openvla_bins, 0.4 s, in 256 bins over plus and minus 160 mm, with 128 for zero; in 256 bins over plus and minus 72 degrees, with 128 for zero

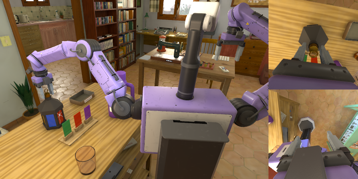R 480 -163 859, -1 88 48, 100 4 -6, 94. L -508 28 963, -1 88 48, 52 -41 75, 49. Base. Camera 706, 1 -88 -47

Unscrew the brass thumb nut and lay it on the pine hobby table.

128 128 128 128 128 128 255 128 128 128 128 128 128 23 128 128 128
